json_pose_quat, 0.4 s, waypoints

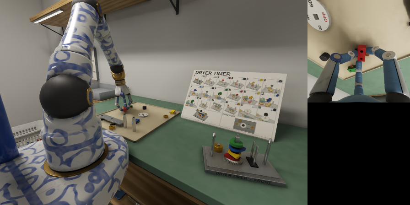R 492 258 36, 15 -5 -99, -29 95 -9, 27, tips 0 -11 146, 24 14 146, -23 13 147. Base. Camera -96 -367 320, 79 55 -29, 57 -82 0
{"arm": {"position": [0.492, 0.258, 0.036], "rotation": [0.071, -0.151, 0.985, -0.035], "gripper": 0.027, "thumb": [0.000, -0.011, 0.146], "index": [0.024, 0.014, 0.146], "middle": [-0.023, 0.013, 0.147]}, "base": [0.000, 0.000, 0.000]}

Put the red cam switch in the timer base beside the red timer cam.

{"arm": {"position": [0.480, 0.187, 0.074], "gripper": 0.013, "thumb": [0.000, -0.007, 0.145], "index": [0.018, 0.010, 0.144], "middle": [-0.019, 0.011, 0.145]}}
